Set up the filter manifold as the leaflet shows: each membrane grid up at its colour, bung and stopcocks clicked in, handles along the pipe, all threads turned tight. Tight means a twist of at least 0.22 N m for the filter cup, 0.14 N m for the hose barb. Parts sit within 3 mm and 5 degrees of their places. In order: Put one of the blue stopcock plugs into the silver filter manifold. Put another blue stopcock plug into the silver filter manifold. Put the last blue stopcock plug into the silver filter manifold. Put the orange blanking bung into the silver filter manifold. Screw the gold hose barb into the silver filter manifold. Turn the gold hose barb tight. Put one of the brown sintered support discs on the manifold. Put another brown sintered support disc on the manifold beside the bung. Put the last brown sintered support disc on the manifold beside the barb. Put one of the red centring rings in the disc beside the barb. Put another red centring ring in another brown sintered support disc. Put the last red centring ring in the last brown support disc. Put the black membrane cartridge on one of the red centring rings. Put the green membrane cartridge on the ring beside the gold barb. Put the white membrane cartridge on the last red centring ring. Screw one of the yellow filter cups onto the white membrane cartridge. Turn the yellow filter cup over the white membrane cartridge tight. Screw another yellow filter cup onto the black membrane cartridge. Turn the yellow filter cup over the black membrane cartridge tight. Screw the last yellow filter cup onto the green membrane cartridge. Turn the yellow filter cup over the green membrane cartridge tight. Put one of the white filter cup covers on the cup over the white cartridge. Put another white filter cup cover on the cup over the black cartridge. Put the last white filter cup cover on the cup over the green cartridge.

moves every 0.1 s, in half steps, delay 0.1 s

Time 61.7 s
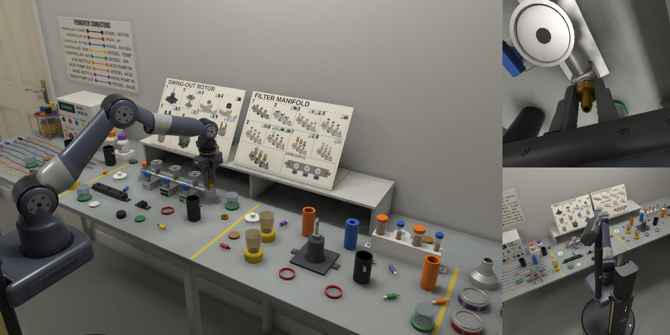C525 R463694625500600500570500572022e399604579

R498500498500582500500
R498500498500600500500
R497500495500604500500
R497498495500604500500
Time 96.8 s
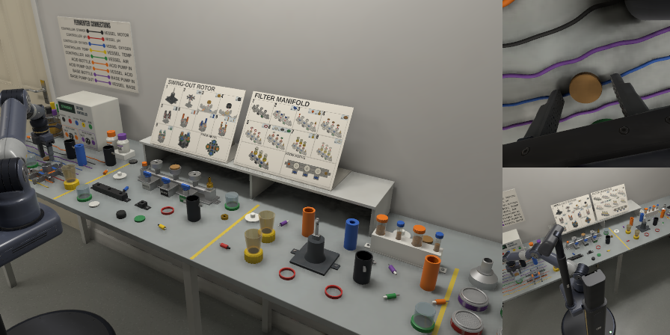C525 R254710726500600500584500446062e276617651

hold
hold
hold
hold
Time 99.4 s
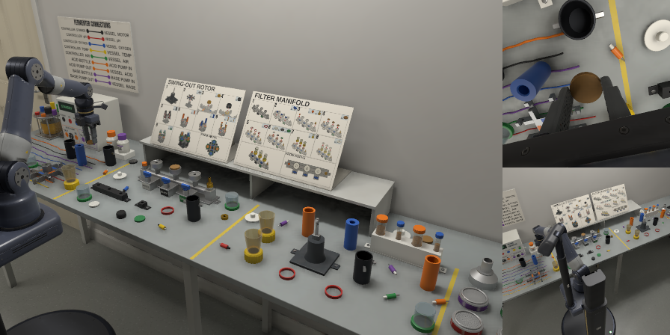C525 R327676695499600501584501446039e309581621

R599498456
R598498456
R597498457
R599498458
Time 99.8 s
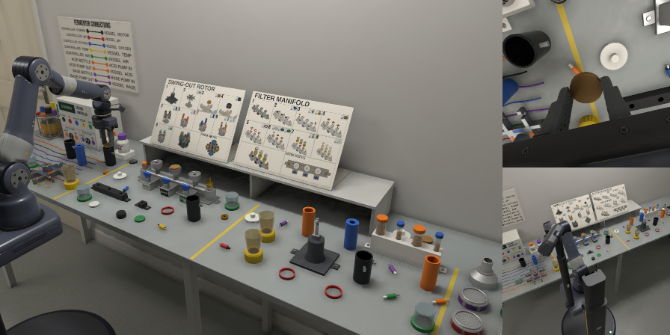C525 R349677686499600501584501446039e317580616

R599500456
R599500458
R599500458
R599502456
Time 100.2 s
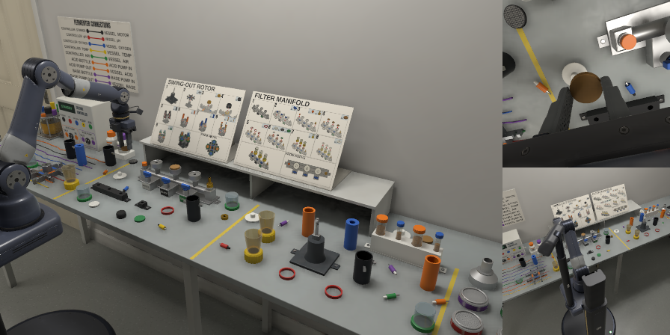C525 R372677677500600501584501446039e326581614

R597502459
R597504459
R590506460
R579508464
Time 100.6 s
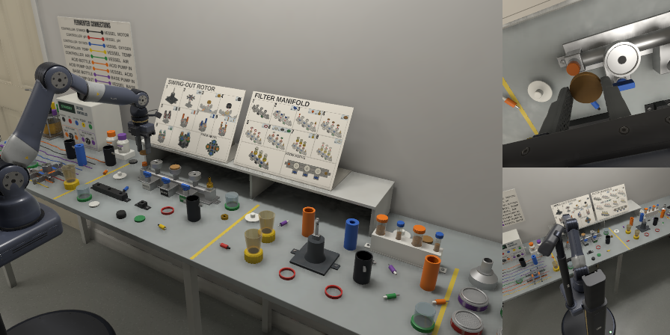C525 R393678667500600501584501446039e337585612

R554510477
R530510486
R512506492
R503500497
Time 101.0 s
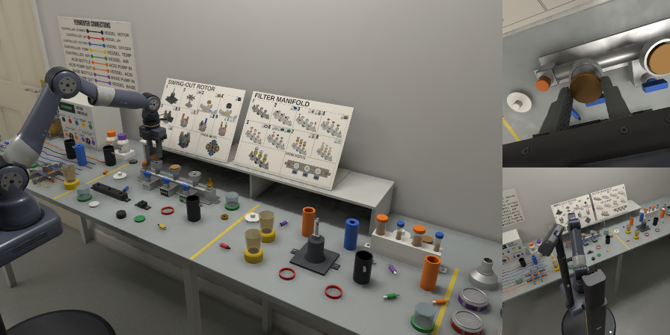C525 R404680663500600501584501446039e344589612

hold
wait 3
R498500500
hold
R498498500
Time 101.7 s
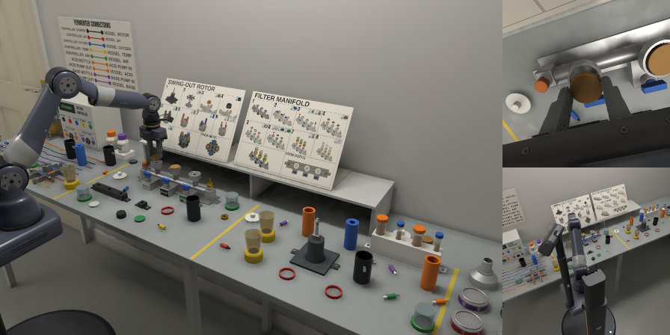C525 R404681663500600501584500446039e344589612

hold
hold
R498506498
R498514500
R498518500
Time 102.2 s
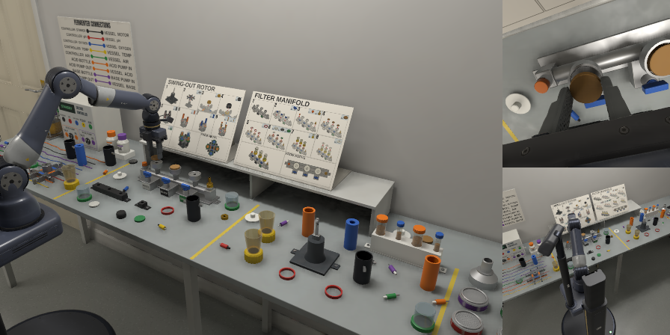C525 R404682663500600501584500446039e344589612

R498518500
R498516498
R498512498
R500506498
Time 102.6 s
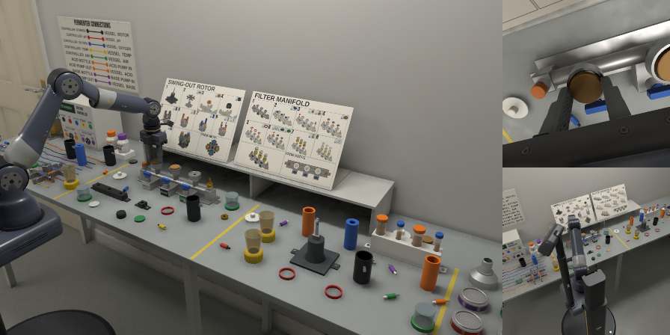C525 R404686663500600501584500446039e345590613

hold
hold
R500500498
R500498500500500500515
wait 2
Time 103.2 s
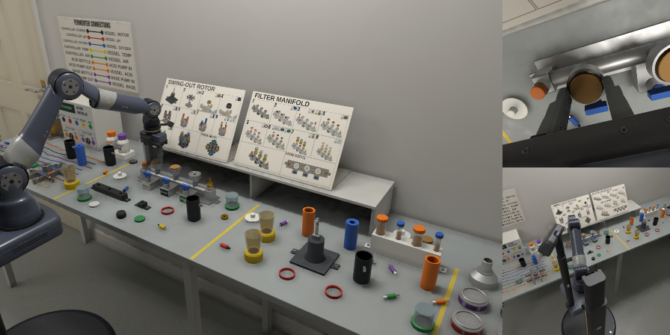C525 R404686663500600501584500446047e345591613

hold
hold
hold
R498488498
R498476498
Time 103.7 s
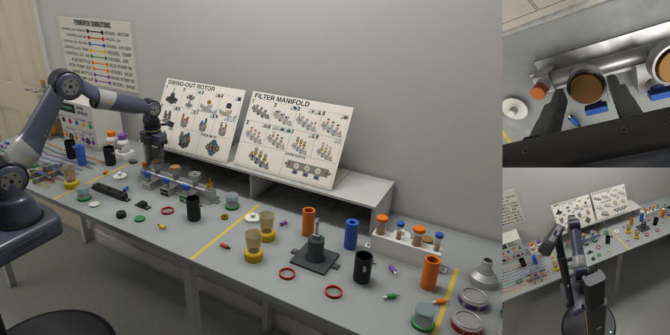C525 R404686663500600501584500446054e345591613

R500460498
R500448498
R498456498
R498470498
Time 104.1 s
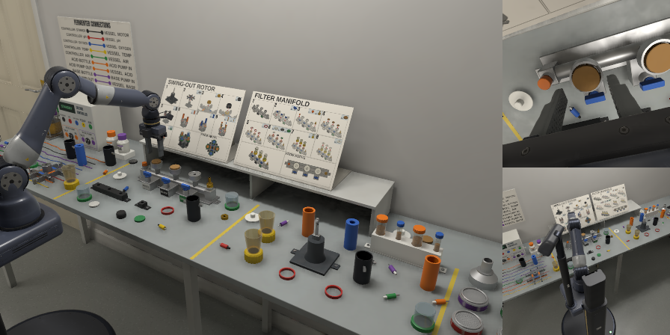C525 R404677663500600501584500446054e344588611

hold
R500496500
hold
R498498498
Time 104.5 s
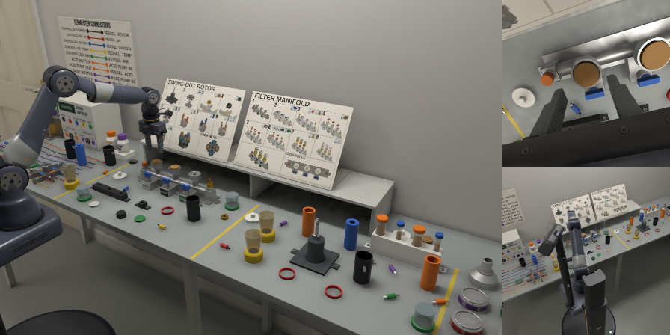C525 R404674663500600501584500446054e343587611

hold
R498488498e502490500
R500472498e502476502
R500458498e500464500
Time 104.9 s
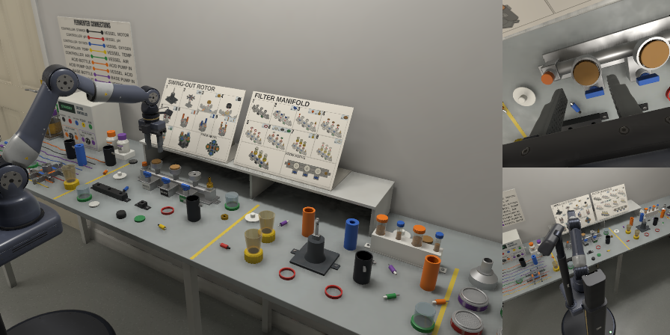C525 R404672663500600501584501446054e343587610

R498450498e498460500
R498452500e500460500
R498458500e502462502
R500464498e502462502
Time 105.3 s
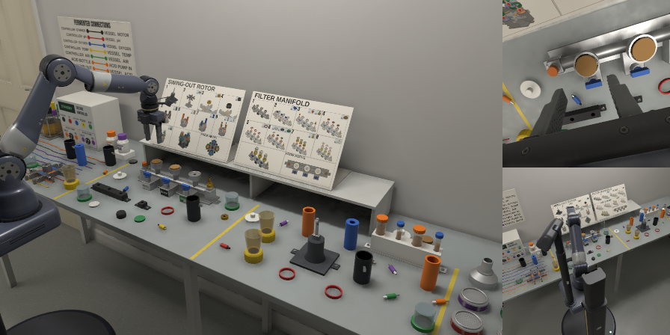C525 R404662663500600501584501446054e342578610

R500474498e503464503
R498488498
R498498498
hold
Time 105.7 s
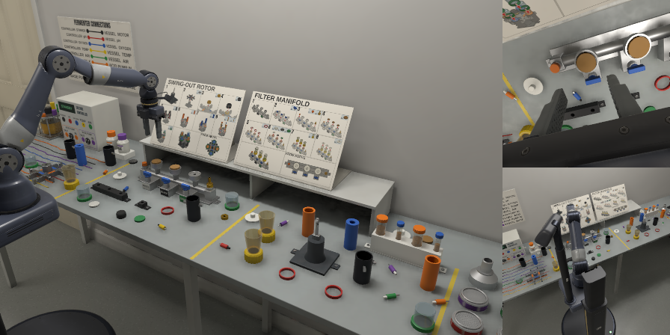C525 R404658663500600501584500446054e343571611

hold
hold
B500499500
B499495500
B498487500
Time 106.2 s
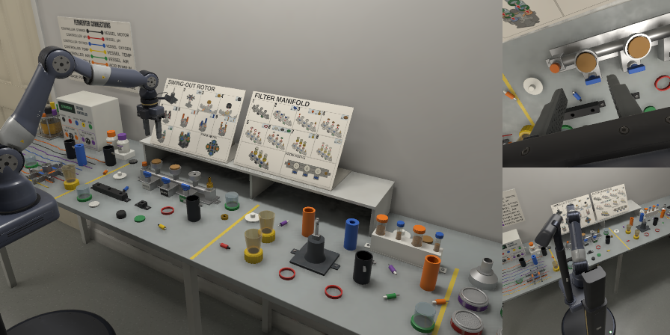C525 R404658663500600501584500446054e343571610

B497479500
B496471500
B495464500
B494457500
